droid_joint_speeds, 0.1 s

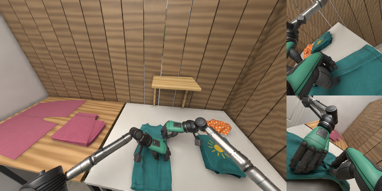R joints 39 30 -40 78 96 -62 -69, 511 -53 878, 5 38 -93, 14 91 38, 0, tips 15 37 125, 21 50 126, 6 50 126, -13 47 122, -28 49 109. L joints 32 25 -51 93 71 -60 -49, 409 -37 825, 0 -17 -99, -6 98 -17, 23, tips 15 -28 125, 21 -66 126, 4 -67 125, -13 -67 122, -28 -69 109. Torso joints 312. Base. Camera 118 14 1392, 85 13 -50, 15 -99 -1

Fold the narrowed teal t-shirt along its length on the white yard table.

[0.00, 0.00, 0.00, 0.00, 0.00, 0.00, 0.00, 1.00, 0.000, 0.000, 0.000, 0.000, 0.000, 0.000, 0.000, 0.000, 0.000, 0.000, 0.000, 0.000, 0.000, 0.000, 0.000, -0.01, 0.01, 0.00, -0.01, 0.01, 0.01, -0.03, 0.85, 0.001, -0.025, 0.000, 0.000, 0.040, 0.001, 0.000, 0.025, 0.001, 0.000, 0.031, 0.000, -0.001, 0.031, 0.000, 0.000, 0.000, 0.000, 0.00]
